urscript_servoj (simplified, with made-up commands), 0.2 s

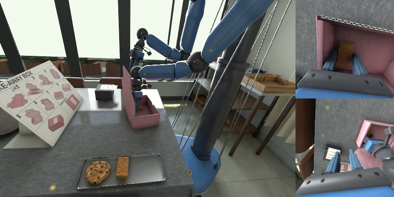R joints 8 -4 123 9 -103 -26, 452 -234 217, 29 12 -95, -37 93 0, 30. L joints -37 22 56 0 -78 39, 459 -69 25, 0 0 -100, -4 100 0, 47. Torso joints 760. Base. Camera 626 643 489, -28 -83 -48, -96 28 7
right: servoj([0.1409, -0.0615, 2.1409, 0.1597, -1.7999, -0.4602])
right: rq_move(173)
left: servoj([-0.6459, 0.3859, 0.9775, -0.0032, -1.3617, 0.6887])
left: rq_move(129)
set_torso([0.760])
set_base([0.000, 0.000, 0.0000])

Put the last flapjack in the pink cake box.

right: servoj([0.1406, -0.0626, 2.1424, 0.1596, -1.7999, -0.4599])
left: servoj([-0.6460, 0.3630, 1.0836, -0.0032, -1.4446, 0.6886])
set_base([0.000, 0.000, -0.0001])
